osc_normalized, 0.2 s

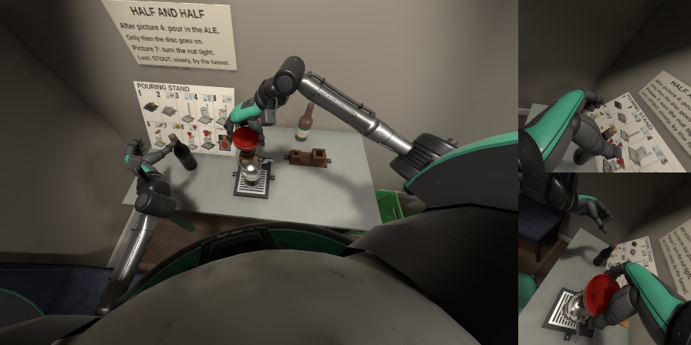R 406 -59 299, -5 -2 -100, 49 87 -4, 79, tips 15 -3 125, 24 95 127, 6 88 126, -10 42 56, -22 41 51. L 460 208 292, 90 -33 -27, -35 -94 0, 88, tips 15 5 124, 21 -98 126, 4 -98 125, -13 -98 121, -28 -97 106. Base. Head -14 60. Camera 68 -16 703, 47 -12 -87, -24 -97 0

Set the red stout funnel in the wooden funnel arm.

[0.001, -0.009, -0.028, 0.000, 0.000, 0.000, -0.35, 0.000, 0.000, 0.000, 0.000, 0.000, 0.000, 0.000, 0.000, 0.000, 0.000, 0.000, 0.000, 0.000, 0.000, 0.000, 0.000, 0.000, 0.000, 0.000, 0.000, 0.000, -0.84, 0.000, 0.000, 0.000, 0.000, 0.000, 0.000, 0.000, 0.000, 0.000, 0.000, 0.000, 0.000, 0.000, 0.000, 0.000, 0.000, 0.000, 0.000, 0.000, 0.000]
